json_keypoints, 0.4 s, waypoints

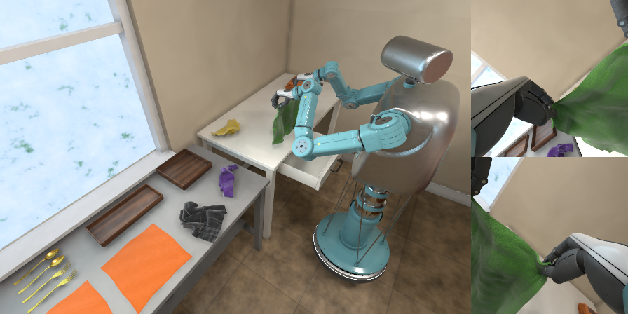R 567 -123 1122, 34 0 -94, 94 0 34, 0, tips 16 42 123, 22 52 126, 3 49 124. L 569 89 1122, 34 0 -94, -94 0 -34, 0, tips 16 -45 122, 21 -56 125, 3 -54 123. Base. Camera 47 1121 1759, 48 -59 -65, -80 -59 -4
{"right": {"points": [526.2, -122.6, 1235.1, 557.9, -122.9, 1118.9, 576.6, -122.9, 1125.7], "thumb": [15.5, 42.2, 123.0], "index": [21.8, 52.4, 125.9], "middle": [2.7, 49.4, 123.7]}, "left": {"points": [527.7, 88.9, 1234.8, 559.4, 89.0, 1118.6, 578.2, 89.1, 1125.5], "thumb": [15.9, -45.2, 121.9], "index": [20.8, -55.6, 124.7], "middle": [3.4, -54.0, 123.4]}, "base": [0.0, 0.0, 0.000]}

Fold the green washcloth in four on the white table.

{"right": {"points": [527.3, -132.7, 1235.1, 558.9, -133.1, 1118.9, 577.7, -133.1, 1125.8], "thumb": [20.4, 77.4, 102.6], "index": [18.0, 23.7, 109.9], "middle": [4.9, 39.5, 118.1]}, "left": {"points": [528.3, 97.3, 1234.7, 560.0, 97.5, 1118.5, 578.8, 97.6, 1125.3], "thumb": [20.1, -76.9, 102.9], "index": [19.4, -30.4, 111.6], "middle": [4.5, -45.2, 118.4]}, "base": [-0.1, 0.2, 0.000]}
